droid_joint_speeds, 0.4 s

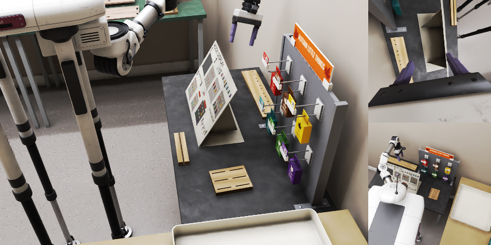R joints -51 107 103 60 52 104 82, 776 184 1050, -31 -25 -92, -95 5 31, 81. Torso joints 682. Base. Camera 210 -1151 1769, 17 76 -62, 97 -26 -5

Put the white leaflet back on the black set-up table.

[0.06, 0.02, -0.02, -0.14, 0.09, -0.09, 0.06, 0.18, 0.000, 0.000, 0.000, 0.000]
